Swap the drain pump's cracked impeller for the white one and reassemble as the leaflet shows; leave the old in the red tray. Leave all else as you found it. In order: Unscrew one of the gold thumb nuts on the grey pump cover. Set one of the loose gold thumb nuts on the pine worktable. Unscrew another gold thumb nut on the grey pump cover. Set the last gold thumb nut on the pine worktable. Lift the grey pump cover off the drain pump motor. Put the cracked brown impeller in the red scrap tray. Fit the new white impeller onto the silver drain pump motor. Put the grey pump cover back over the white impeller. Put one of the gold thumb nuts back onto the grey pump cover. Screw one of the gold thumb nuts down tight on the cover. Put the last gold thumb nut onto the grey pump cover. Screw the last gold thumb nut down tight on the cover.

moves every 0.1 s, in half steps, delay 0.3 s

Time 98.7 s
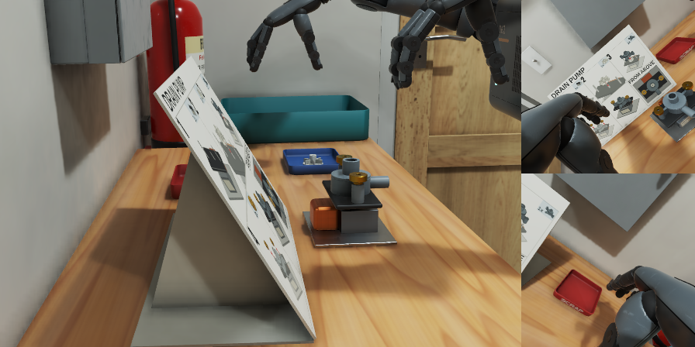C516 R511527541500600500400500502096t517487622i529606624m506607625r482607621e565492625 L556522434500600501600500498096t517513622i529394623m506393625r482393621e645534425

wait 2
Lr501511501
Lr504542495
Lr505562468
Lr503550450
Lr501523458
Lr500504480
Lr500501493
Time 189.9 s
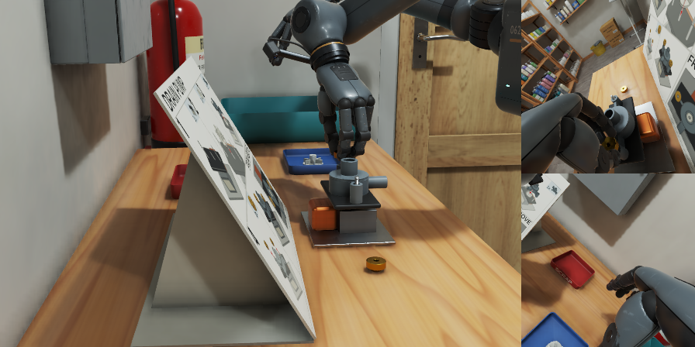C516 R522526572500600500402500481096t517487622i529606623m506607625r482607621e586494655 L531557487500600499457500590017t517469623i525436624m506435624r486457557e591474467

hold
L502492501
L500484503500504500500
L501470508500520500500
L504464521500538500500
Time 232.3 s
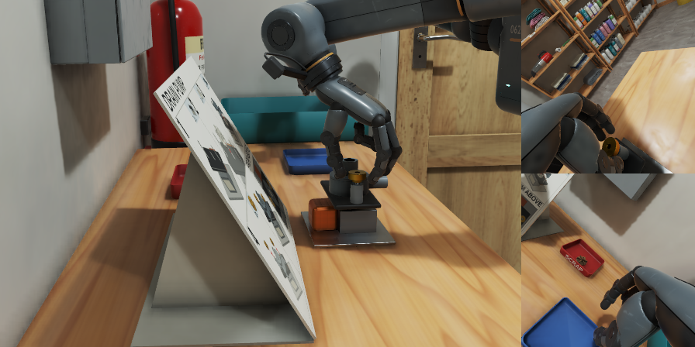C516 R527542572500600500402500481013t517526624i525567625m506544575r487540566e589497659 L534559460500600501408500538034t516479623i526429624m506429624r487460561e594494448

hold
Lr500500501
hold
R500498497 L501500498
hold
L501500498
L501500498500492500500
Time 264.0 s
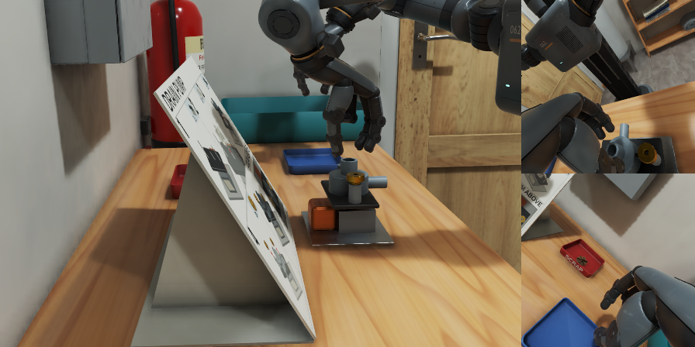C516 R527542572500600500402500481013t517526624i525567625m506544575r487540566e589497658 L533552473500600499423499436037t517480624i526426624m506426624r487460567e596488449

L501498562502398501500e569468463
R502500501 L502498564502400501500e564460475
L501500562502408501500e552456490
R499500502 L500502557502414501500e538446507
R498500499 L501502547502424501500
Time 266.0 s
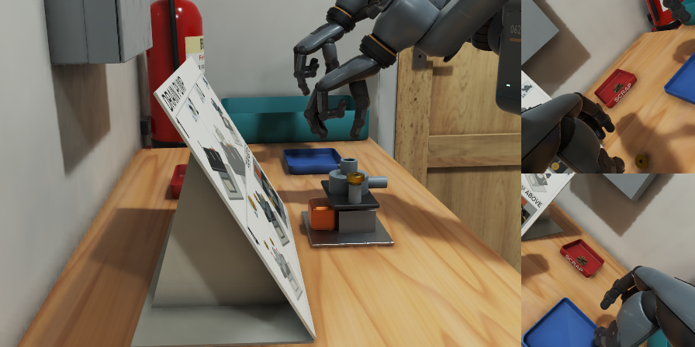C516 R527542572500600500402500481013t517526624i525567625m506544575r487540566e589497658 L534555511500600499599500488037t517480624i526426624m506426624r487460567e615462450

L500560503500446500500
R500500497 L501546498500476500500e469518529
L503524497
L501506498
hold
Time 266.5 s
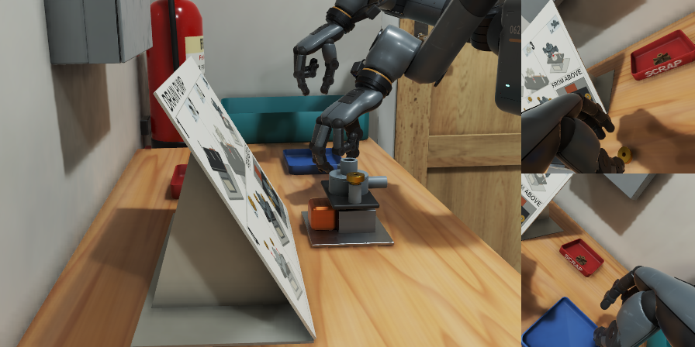C516 R527542573500600500402500481013t517526624i525567625m506544575r487540566e589497659 L534571512500600500585500553037t517480624i526426624m506426624r487460567e597470461

L500500500
L500506500
L501522498
L500534500
L498534499
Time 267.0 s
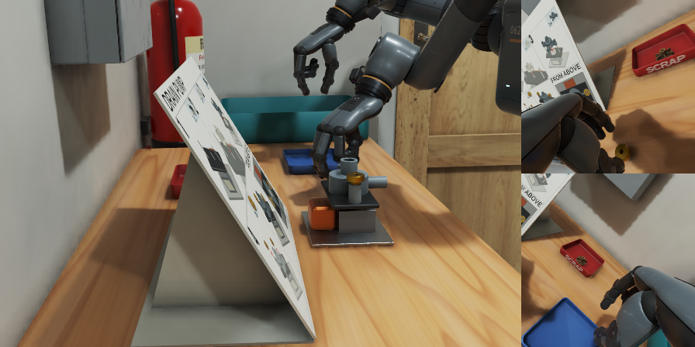C516 R527542572500600500402500481013t517526624i525567625m506544575r487540566e589498658 L534573512500600500584500555037t517480624i526426624m506426624r487460567e596471463

L500528500t500495499i500503500m500504500
L500524500t500494499i499509500m500509500
L500520500t500495500i499510500m500510500
Lt500497500i500504500m500505500
L501504498t500497500i500503500m500501500
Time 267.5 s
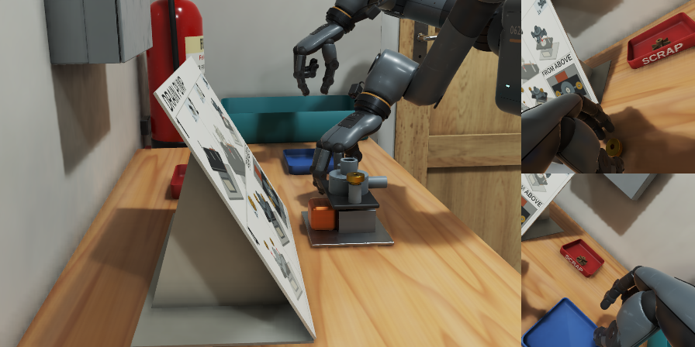C516 R527542572500600500402500481013t517526624i525567625m506544575r487540566e589498658 L534580512500600500584500555033t517478623i526428624m506429624r487460567e593476463

Lt500496500m500499500
Lm500499500
Lt500497499i500502499m500503499
Lt501491497i500505498m500506498r500500497
L500492500t501485495i499508497m500508497
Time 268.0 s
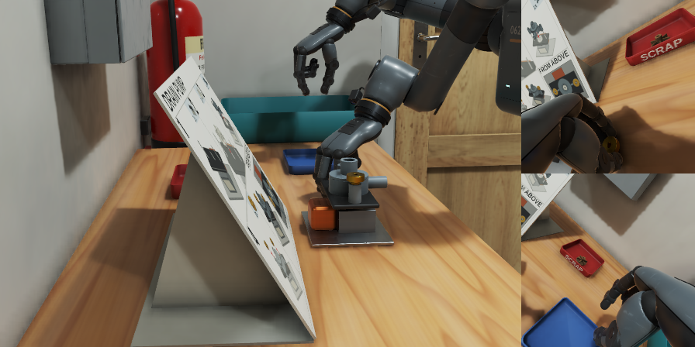C516 R527542572500600500402500481013t517526624i525567625m506544575r487540566e589498658 L534582512500600500584500555021t517473624i525436625m506435625r487460567e592477463

L500472500500498500500r500500497e510478503
L500446500500488500500t501489497i499506498m500505498r500500497
L502422501500464500500r500500497
L503404500501436498500t501488497i499507498m500506498r500500497
L501392496500416497500t502486496i499508498m500507497r500500497e509458543
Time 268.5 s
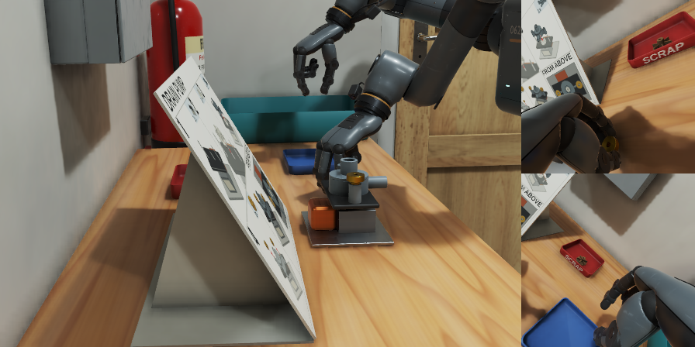C516 R527542572500600500402500481013t517526624i525567625m506544575r487540566e589497658 L534579512500600500583500556017t517471623i525437624m506437624r487460563e592475464

L501396483500406497500t502484495i499509498m500508497e506464546
L499422453500402497500t502483495r500499498e501482527
L496452422500400497500e495502506
L492480398500404497500r500499499e491516492
R500500497 L491502403500418497500e489522488
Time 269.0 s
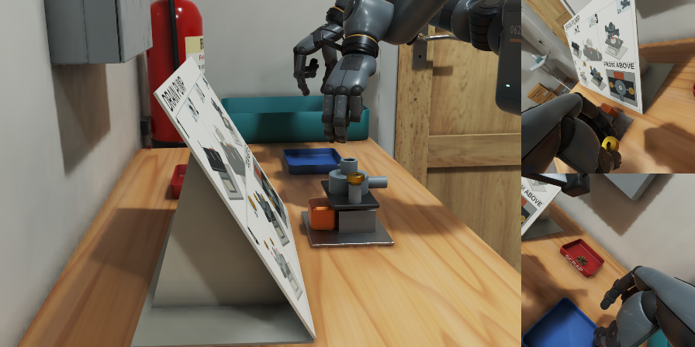C516 R527542572500600500402500481013t517526624i525567625m506544575r487540566e589497658 L533553509499600500529500596017t517471623i525437624m506437624r487460559e596465471

L495526439500444497500r500499499
L499536479498470499500
L500524497498488499500
Lt502487497i499507498m500506498r500499499
R502500501 Lt501490497m500505498
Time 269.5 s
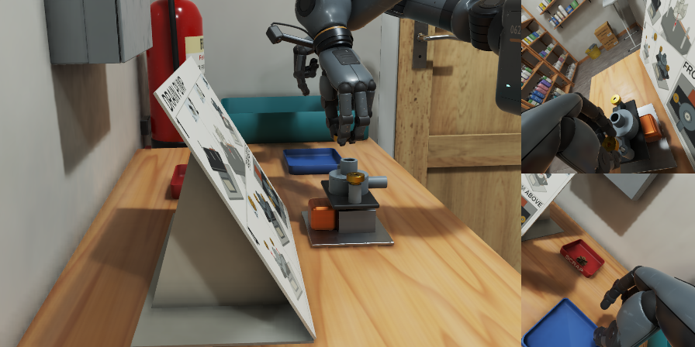C516 R527542572500600500402500481013t517526624i525567625m506544575r487540566e589497658 L531552488500600501460500592017t517471623i525437624m506437624r487458557e594469469

hold
L501502498499500502500
L503506497i500506498
L503510493
L502512494
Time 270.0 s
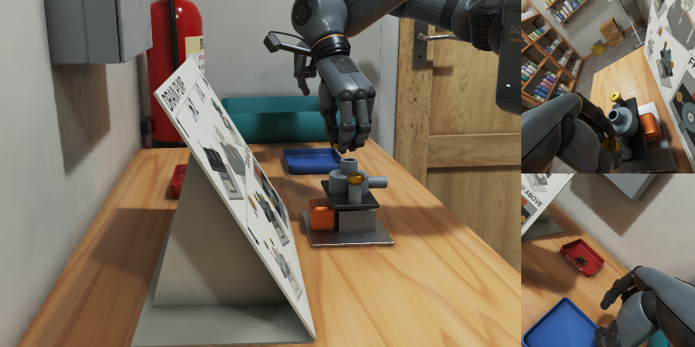C516 R527542572500600500402500481013t517526624i525567625m506544575r487540566e589497659 L531554488500600500458500591018t517471623i525437624m506437624r486457556e592471470

L503510497
L500510500
L500510500
L500510500
L500508500
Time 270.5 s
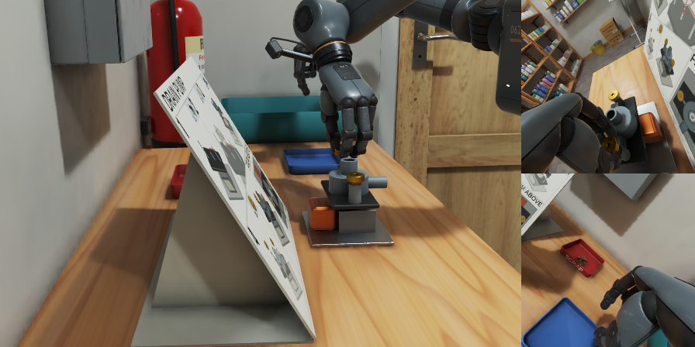C516 R527542572500600500402500481013t517526624i525567625m506544575r487540566e589497659 L532557487500600500457500591018t517471623i525437624m506437624r486457556e592471469

hold
Lt502488497
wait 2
L500500500502548501500
L499500502500598503500e540468463
R501498498 L499500502497618503500
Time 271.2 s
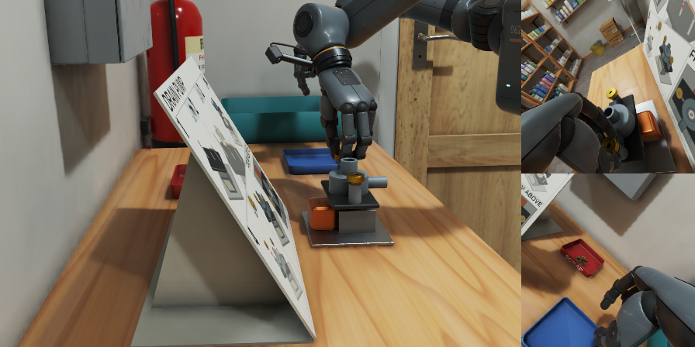C516 R527542572500600500402500481013t517526624i525567625m506544575r487540566e589497659 L532559487500600500458500591018t517471623i525437624m506437624r486457556e592472469

L499500502499618502500t502486496i499507498m500506498
L497500500499618502500t502483496i499508498m500507498e568490426
L499500502500620503500t502483495e575512411
L499498502499620502500t502482495e578538401
L500500500499618502500i499508497m500507497e578556404
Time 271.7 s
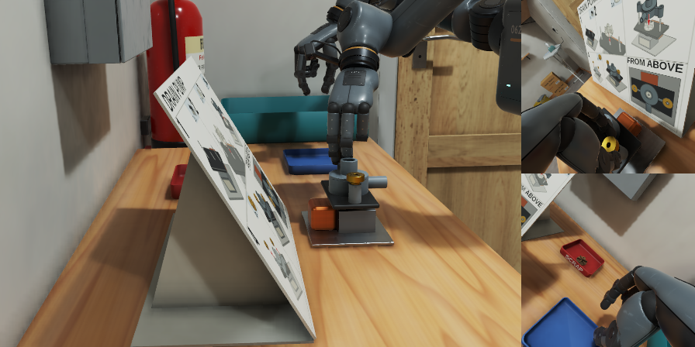C516 R528542572500600500402500481013t517526624i525567625m506544575r487540566e589497658 L532559488500600500535500594018t517471623i525437624m506437624r486457556e601467458

L500500497499612502500
L501500498500606500500
L501500498500590500500
L501500498502572501500e516490500
L500500497500560500500e506486505
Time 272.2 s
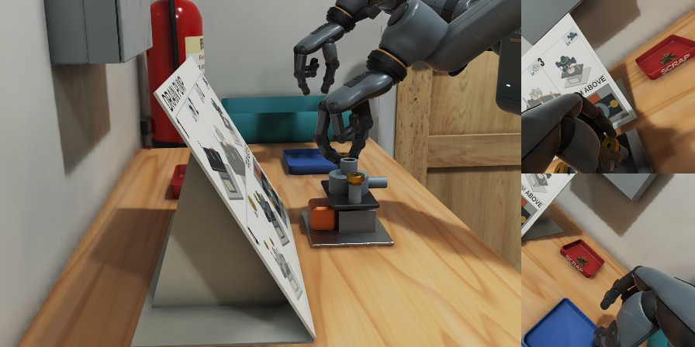C516 R527542572500600500402500481013t517526624i525567625m506544575r487540566e589497658 L533559489500600499599500512017t517471623i525437624m506438624r486457556e621475436

L501498498500558500500e498510496
L503500497500560500500e494540482
L503500497498562499500e489552478
L503498497498564499500e481558482
L504498498498568499500e473556489
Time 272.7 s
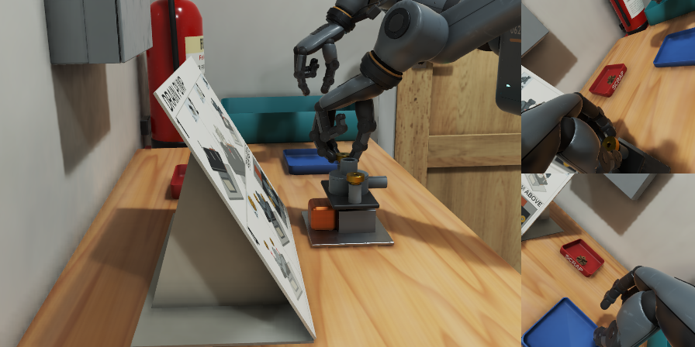C516 R527542572500600500402500481013t517526624i525567625m506544575r487540566e589497659 L533559488499600500584500446017t518471623i525437624m506437624r486457556e625476433

L505498497500584500500
L504498495500600500500
L504498495500612500500t501486495i499511497m500510496
L504498495498618499500e408538549
L501498496498620499500
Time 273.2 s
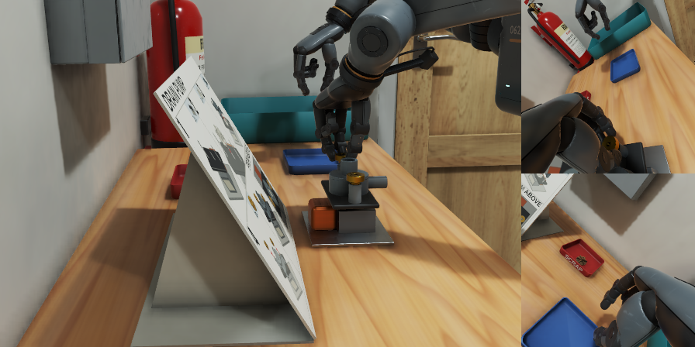C516 R527542572500600500402500481013t517526624i525567625m506544575r487540566e589497659 L533559488499600499536500407017t518469623i525436624m506436624r486457556e619490430

L499498494497620500500e416520571
L499500494499618502500e428500576
L498500496497618500500
L498500496496620502500e454490566
L497500497496620502500t502486496i499509497m500509496e471466559
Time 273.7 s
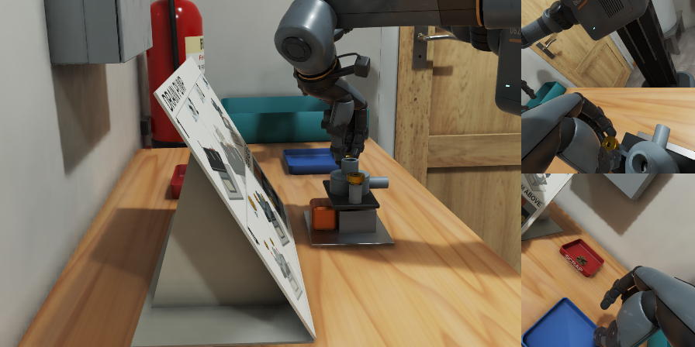C516 R527542572500600500402500481013t517526624i525567625m506544575r487540566e589497658 L533559488499600501435500424017t517470623i525436624m506436624r486457556e597500443

L497500497496618502500t501494499i500504499m500504499e485454544
L497500497497616503500t501500500i500499500m500499500e498454524
L497500497499584502500t500501500
R500500497 L497500497499538502500t500501500i500498500m500498500
R498500499 L497500500t500501500i500498500m500498500
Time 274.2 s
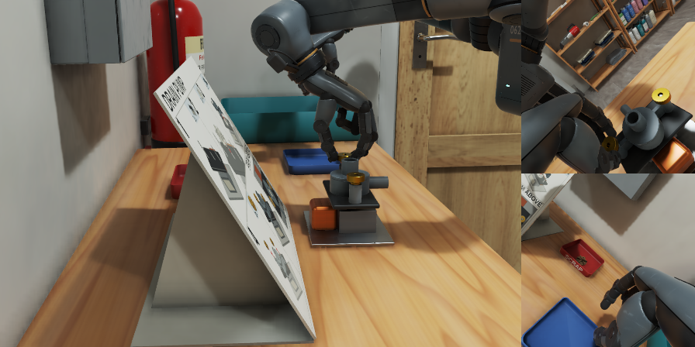C516 R527542572500600500402500481013t517526624i525567625m506544575r487540566e589497658 L532559487500600500403500524018t516471623i525437624m506437624r486457556e587494460

L499500502t500503500i500496500m500497500
Lt500506500i501493500m500493499r500502504
Lr500503506
Lm500496500r500502507
L500500500m500500501r500500506
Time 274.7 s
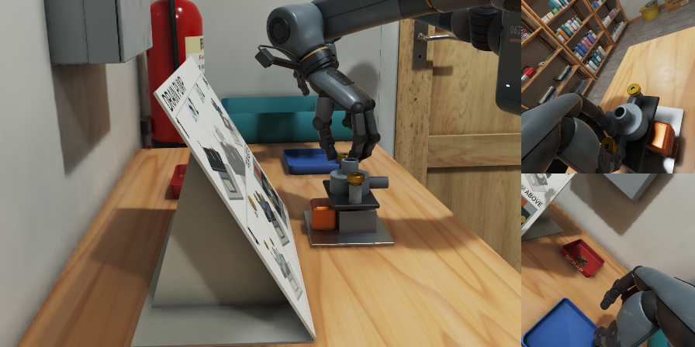C516 R527542572500600500402500481013t517526624i525567625m506544575r487540566e589497658 L532559487499600500419499559024t517473623i525433624m506432625r486457556e587491461

L500500500500498500500r500500504
L503498500500464500500m500501500r500500503
L503498500501418498500t500501500e497506503
L503496497501390498500
R500500497 L503494497501382498500e512504476
